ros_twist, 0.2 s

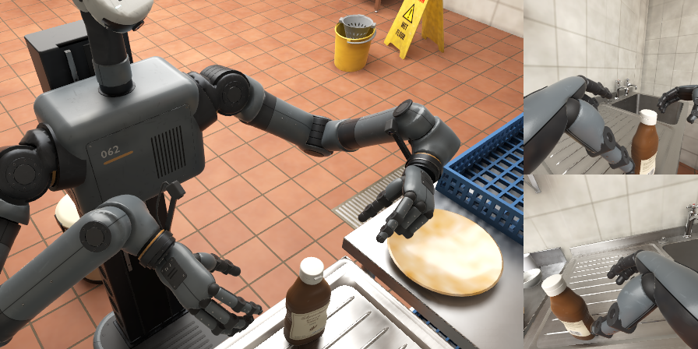R 465 -21 186, 29 69 -66, 94 -33 7, 74, tips 17 1 124, 28 92 125, 6 92 125, -17 92 121. L 529 223 225, -12 -79 -60, -76 46 -45, 71, tips 17 13 122, 29 -105 124, 6 -44 75, -13 -40 67. Camera 836 -281 840, -58 47 -67, 63 78 1

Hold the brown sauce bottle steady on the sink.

right_twist: {linear: {x: 0.017, y: 0.108, z: -0.125}, angular: {x: -0.04, y: 0.17, z: 0.15}}
right_gripper: {position: 0.074}
right_thumb: {thumb_x: 0.000, thumb_y: 0.000, thumb_z: 0.000}
right_index: {index_x: 0.000, index_y: 0.000, index_z: 0.000}
right_middle: {middle_x: 0.000, middle_y: 0.000, middle_z: 0.000}
right_ring: {ring_x: 0.000, ring_y: 0.000, ring_z: 0.000}
left_twist: {linear: {x: 0.014, y: -0.084, z: -0.122}, angular: {x: 0.15, y: -0.22, z: -0.67}}
left_gripper: {position: 0.071}
left_thumb: {thumb_x: 0.000, thumb_y: 0.000, thumb_z: 0.000}
left_index: {index_x: 0.000, index_y: 0.000, index_z: 0.000}
left_middle: {middle_x: 0.000, middle_y: 0.000, middle_z: 0.000}
left_ring: {ring_x: 0.000, ring_y: 0.000, ring_z: 0.000}
